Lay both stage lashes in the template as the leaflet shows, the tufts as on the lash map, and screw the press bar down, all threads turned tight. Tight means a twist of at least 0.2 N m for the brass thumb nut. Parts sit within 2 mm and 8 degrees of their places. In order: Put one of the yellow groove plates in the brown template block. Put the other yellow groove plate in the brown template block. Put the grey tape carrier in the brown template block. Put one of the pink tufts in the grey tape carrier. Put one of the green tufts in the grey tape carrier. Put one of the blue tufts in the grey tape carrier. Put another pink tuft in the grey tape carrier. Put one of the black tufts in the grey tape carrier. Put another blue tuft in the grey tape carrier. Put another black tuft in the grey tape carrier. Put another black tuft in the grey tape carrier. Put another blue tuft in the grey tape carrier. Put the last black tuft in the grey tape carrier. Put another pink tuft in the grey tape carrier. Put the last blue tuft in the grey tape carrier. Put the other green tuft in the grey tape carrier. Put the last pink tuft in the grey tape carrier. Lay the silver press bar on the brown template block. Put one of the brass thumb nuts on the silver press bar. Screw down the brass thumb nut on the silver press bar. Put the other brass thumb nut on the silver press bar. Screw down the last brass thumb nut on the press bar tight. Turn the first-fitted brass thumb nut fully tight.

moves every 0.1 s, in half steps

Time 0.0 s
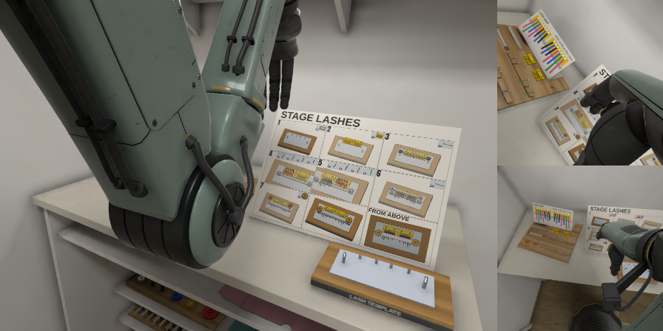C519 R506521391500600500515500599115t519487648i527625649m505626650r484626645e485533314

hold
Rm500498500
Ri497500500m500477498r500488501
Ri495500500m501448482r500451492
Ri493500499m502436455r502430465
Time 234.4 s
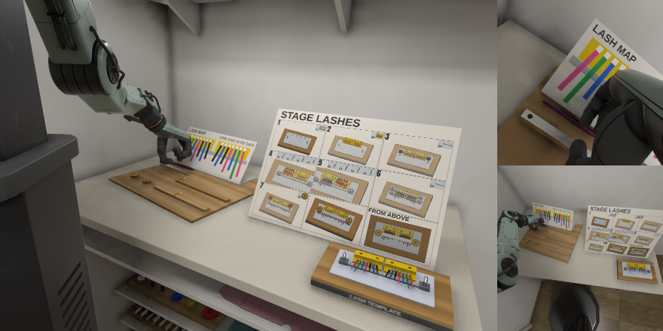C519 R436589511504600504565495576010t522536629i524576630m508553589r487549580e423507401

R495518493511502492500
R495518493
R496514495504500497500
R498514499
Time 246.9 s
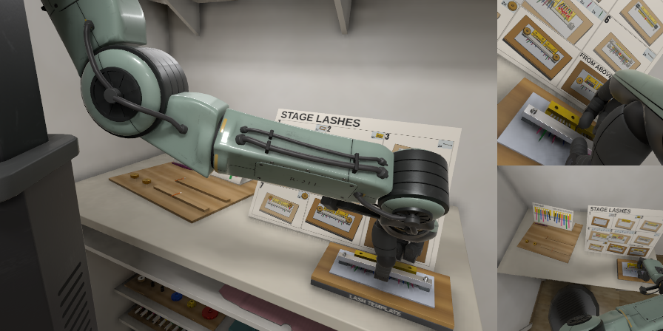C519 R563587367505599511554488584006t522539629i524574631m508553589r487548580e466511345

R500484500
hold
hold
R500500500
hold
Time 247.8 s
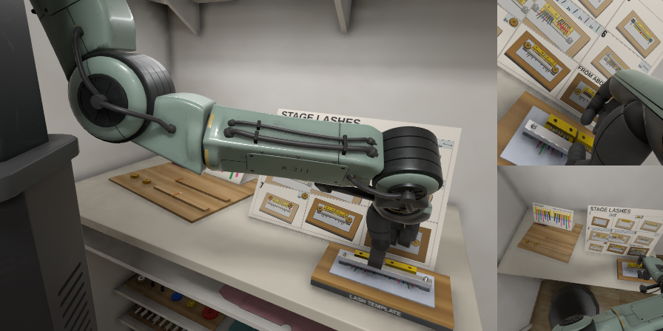C519 R559581370506599511554488583018t522530629i523582631m508553590r487548580e461513346

R428492557t500497500
R413498570499502502500t500499499
R405500575
R404500574500502500500
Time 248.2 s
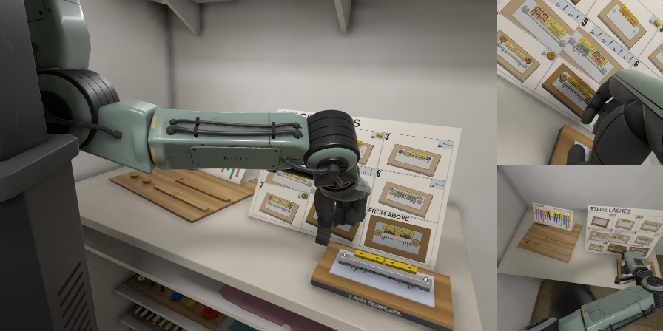C519 R539580385505599509555489583020t522529628i523583631m508553590r487548580e441518351

R404502574500502500500
R405502575499502502500
R405500575
R405500575499502502500
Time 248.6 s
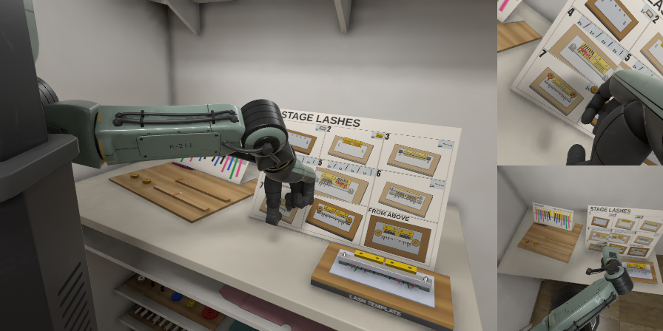C519 R518581402505600508556491582020t522529628i523583631m508553590r487548580e421519350

R409502573
R416500567
R421500563502502501500
R425500558
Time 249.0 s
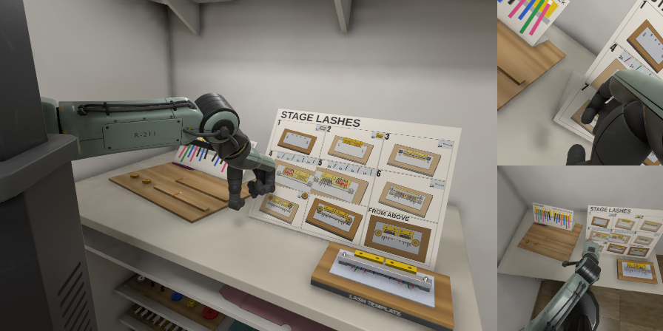C519 R499581417505600506558492581020t522529628i523583631m508553590r487548580e410518343

R428500557501500503500
R431502557499502502500
R433502556
R440502548501500503500
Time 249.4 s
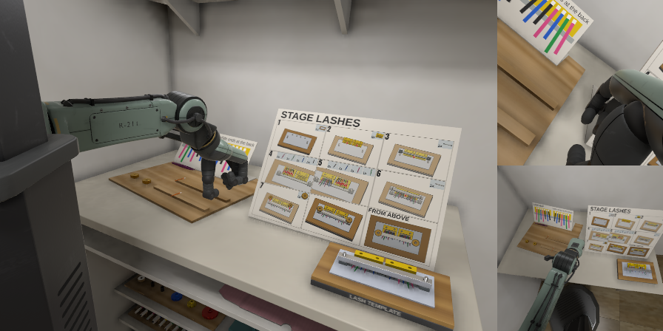C519 R484581429505600505559493581020t522529628i523583631m508553590r487548580e410517335

R466500527501500503500
R489500508
hold
hold
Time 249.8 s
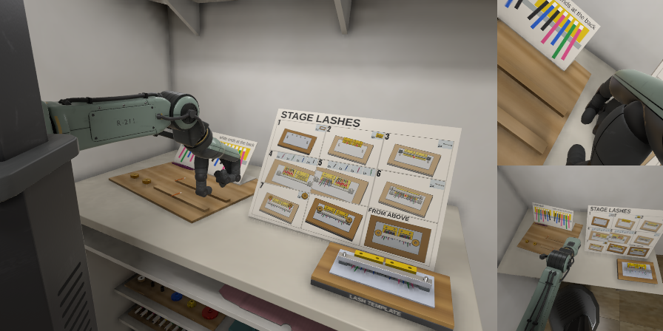C519 R481581431504600506559493580020t522529628i523583631m508553590r487548580e412517333

R501500503
R504500518
R505500534
R492500550
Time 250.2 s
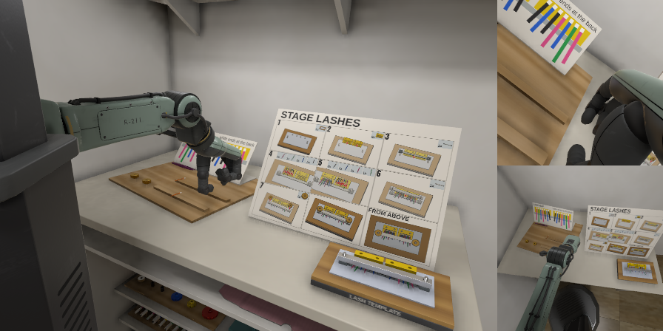C519 R481581436504600506559493580020t522529628i523583631m508553590r487548580e414518336

R474500563
R448500563500502500500
R426502557499502502500
R414502555499502502500
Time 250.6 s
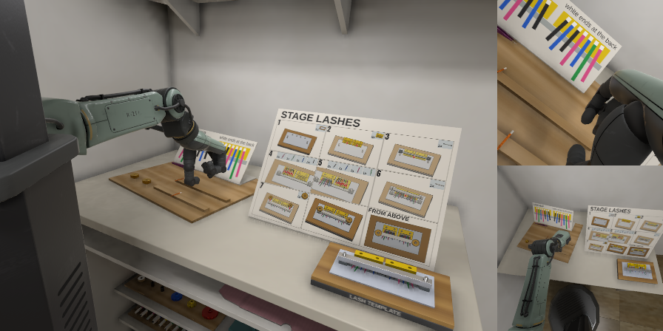C519 R468581450503600505560494580020t522529628i523583631m508553590r487548580e421519340

R409500555
R406502557499502502500
R405504559
R405502559
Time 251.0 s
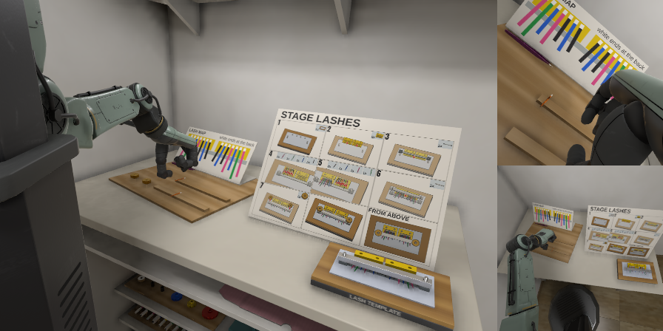C519 R447582463504600504561495579020t522529628i523583631m508553590r487548580e425520346

R406502555498500504500
R414502550498502504500
R423504546
R438512538
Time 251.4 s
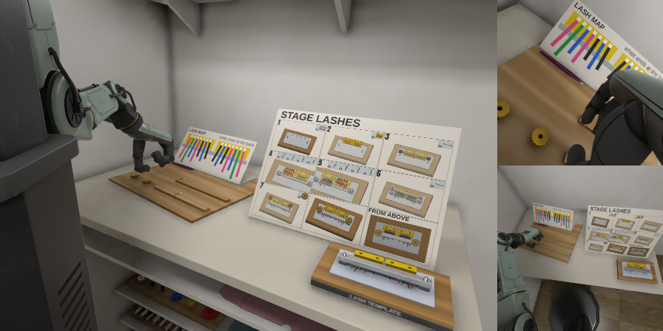C519 R428583473503600503562496578020t522529628i523583631m508553590r487548580e425519359

R455524526
R475528514499500502500
R491526504
R500518500
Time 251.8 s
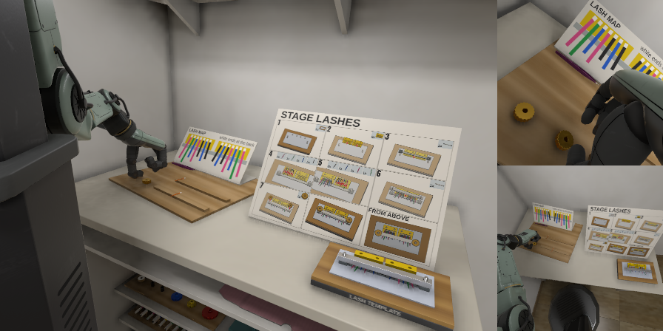C519 R423589476503600502563497578020t522529628i523583631m508553590r487548580e423519365

hold
R500500500
hold
hold
R496508503
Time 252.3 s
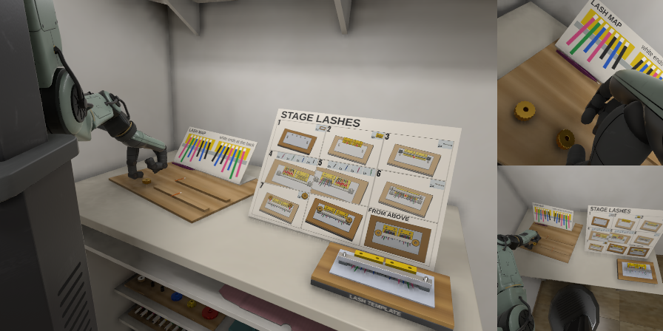C519 R423589476502600503562496578020t522529628i523583631m508553590r487548580e423519365

R493520505
R490526506
R491524504
R495520502
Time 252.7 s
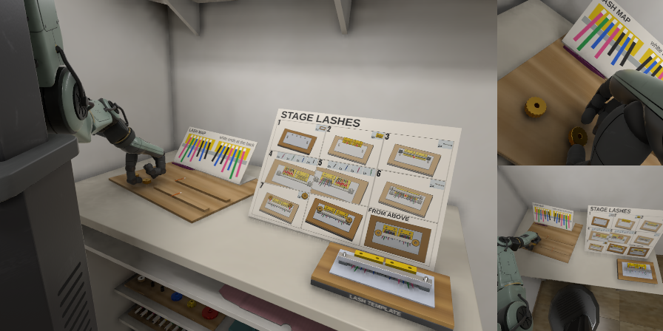C519 R421595477502600503562497578020t522529628i523583631m508553590r487548580e422518367

R500516500
R501510498
R500504500
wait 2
R500500500i500499500
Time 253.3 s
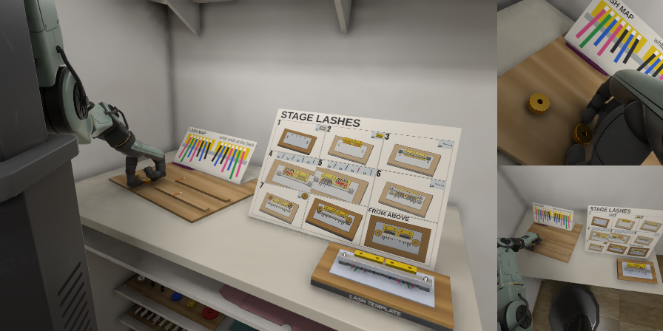C519 R421596477502600503562497578020t522529628i523583631m508553590r487548580e422518368

Rt500504500i500496500
Ri500495500
Rt500504500i500495500
Rt500503500i501495500
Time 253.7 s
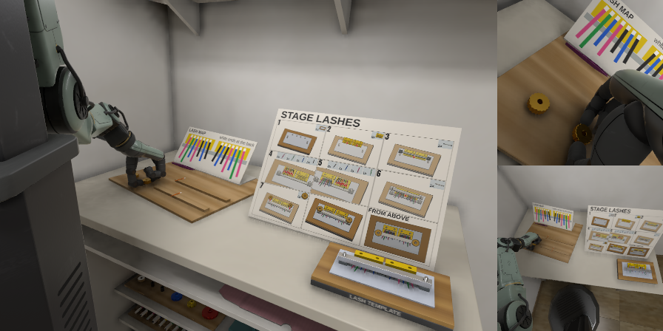C519 R422596477502600503562497578013t522533628i523578631m508553590r487548580e422518368

Ri501495500
Rt500501500i501495500
Rt500500499i500499499
Rt500503499i500497498m500500497r500500497
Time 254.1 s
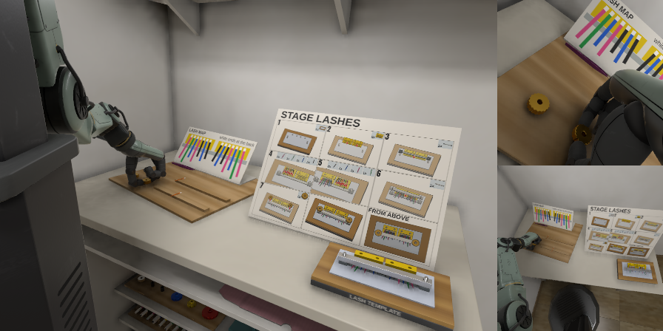C519 R422596477502600503562497578012t522534628i524575631m508553590r487548580e422518368

Rt501506498i501494497m500499496r500500496
Ri501494497
Rt501507498i501492497m500500496r500500496
Rm500500496
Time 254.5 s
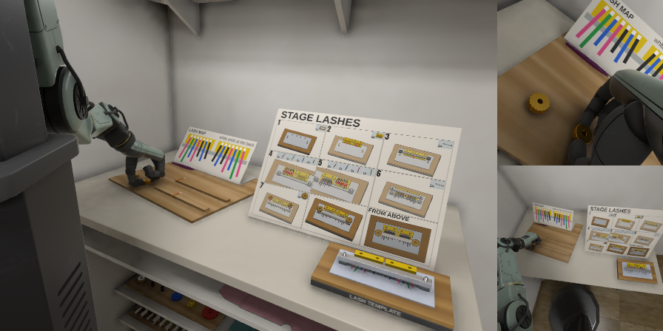C519 R421596477502600503562497578009t523535628i524575630m508552584r487548574e422518368

Rm500500496r500500497
Rm500500496r500501497
hold
R500488500m500500496r500501497
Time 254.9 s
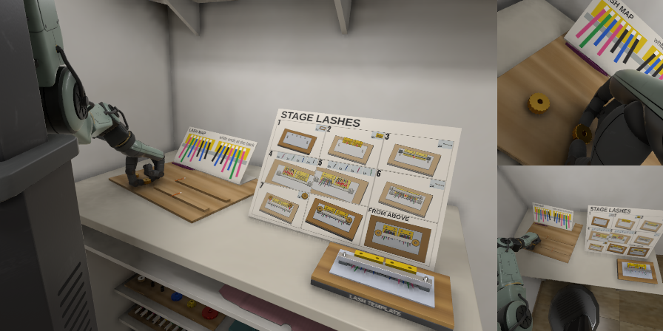C519 R421596477502600503562497578009t523535629i524575630m508552580r487549571e422518368

R500472500
R513460491m500501497r500501497
R536452478
R562460462
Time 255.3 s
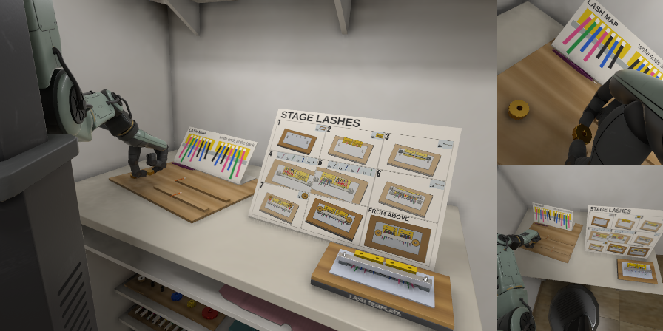C519 R427587474502600503562496578010t523535629i524575630m508553576r487550568e424519363

R585476447m500501499r500502499
R599488438500498500500
R602490437
R600490437
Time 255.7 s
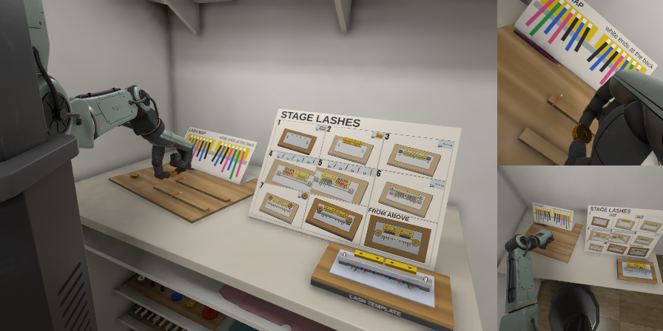C519 R449583461501600503561497579010t523535629i524575630m508554575r487552567e426520348

R598490440
R594492443
R592492444499498497500
R589492444
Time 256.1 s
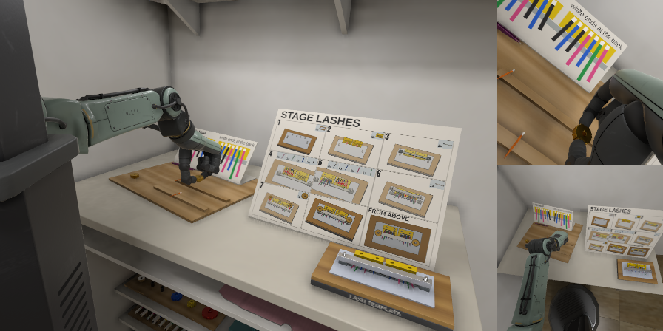C519 R470581448501600503560497580010t523535629i524575630m508554575r487552567e422519340

R587492448
R585492449
R585492447498500499500
R588492446498498499500
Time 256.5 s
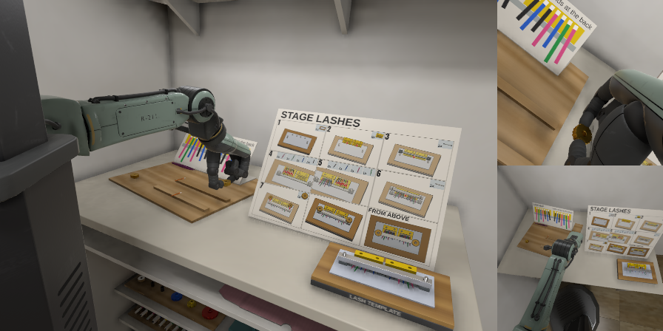C519 R489579436501600503560497580010t523535629i524575630m508554575r487552567e418519342

R589492444
R589492440
R589494436
R587498430498498499500
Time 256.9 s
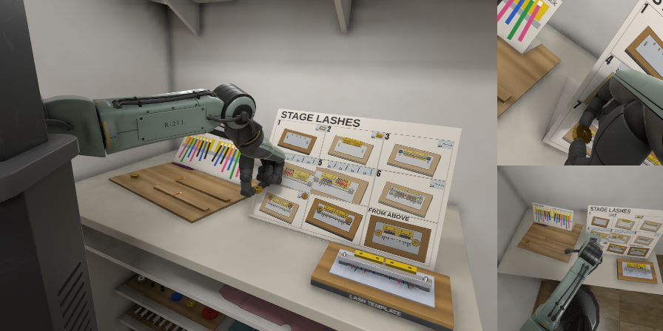C519 R509578422501600503559496580010t523535629i524575630m508554575r487552567e420519348

R587498426
R587498421
R587500419498500499500
R587502419498498499500
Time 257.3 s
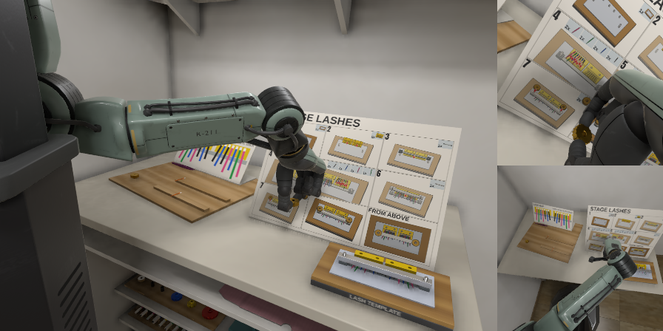C519 R529578404501600504558496581010t523535629i524575630m508554575r487552567e430520352

R587500419
R587500419
R588500419498500499500
R589498418498498499500
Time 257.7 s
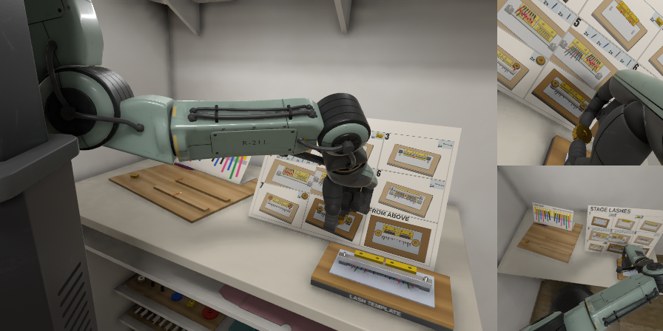C519 R549578386502600504557496582010t523535629i524575630m508554575r487552567e446518353

R587498419
R587498419
R583500421
R575500428498500499500
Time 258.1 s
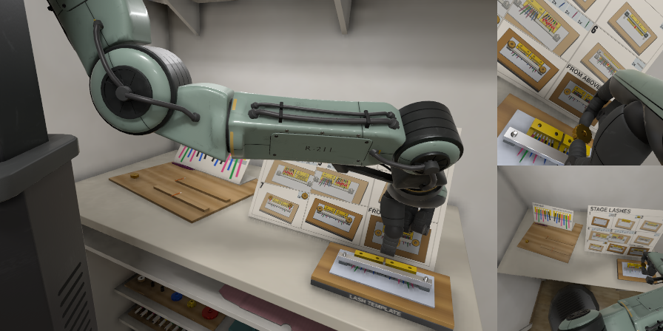C519 R568578368501600504557496582010t523535629i524575630m508554575r487552567e467511347

R562504440
R548516455
R533526470
R515528488
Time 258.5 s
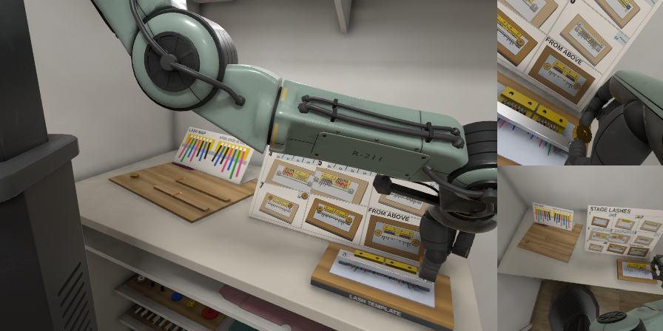C519 R577583359501600503557497582010t523535629i524575630m508554575r487552567e482503342

R504524497
R498512499
hold
hold
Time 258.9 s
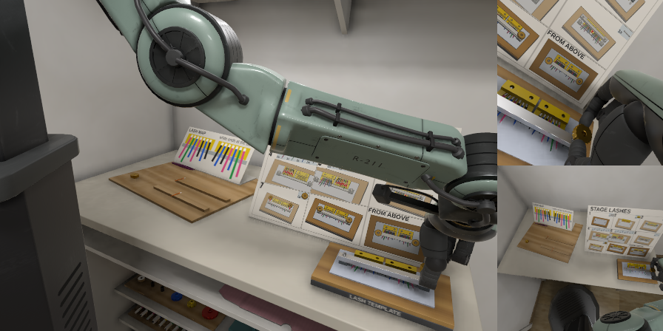C519 R577585359502600503557497582010t523535629i524575630m508554575r487552567e483501342

hold
R499504502
R497506501
R498506499
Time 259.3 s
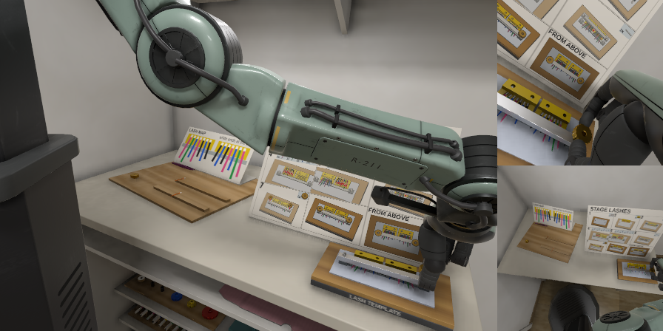C519 R577586359502600503557497582010t523535629i524575630m508554575r487552567e483502342

R498506499500498500500
R500504500
R502502501t500507497i501493498
R502502501
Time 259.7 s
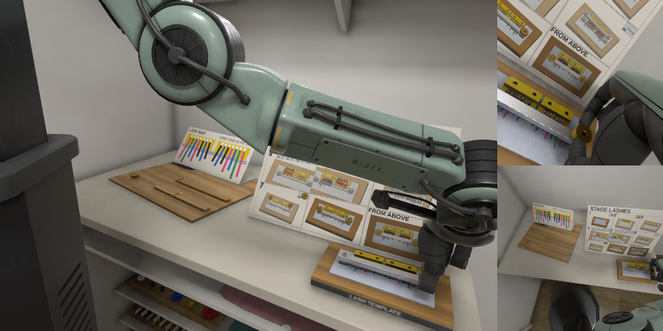C519 R577587358502600503556497583010t523535629i524574631m508554575r487552567e484501342

R499504502
hold
R502504501
hold
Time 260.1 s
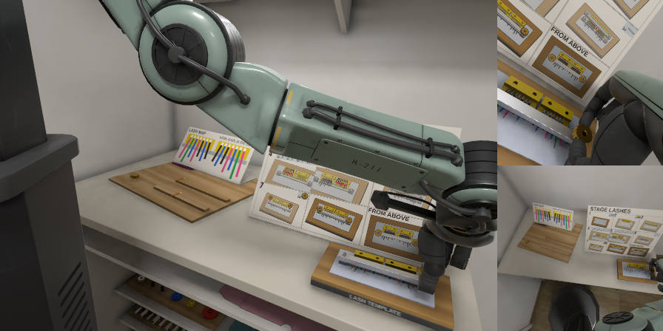C519 R577587358502600503556497583010t523535629i524574631m508554575r487552567e484501342

hold
R499498502
R499494502
R502494501
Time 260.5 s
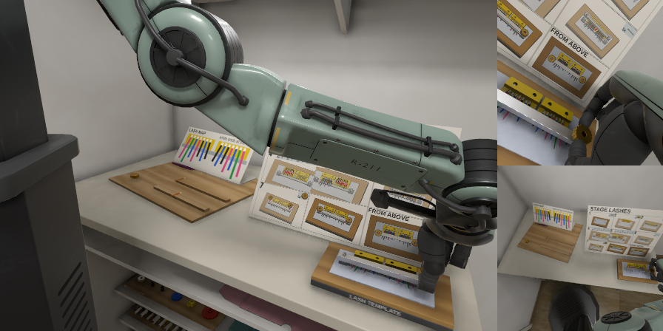C519 R577587359502600503556497583010t522535629i524574631m508554575r487552567e483501342

hold
hold
hold
R502494501501502498500
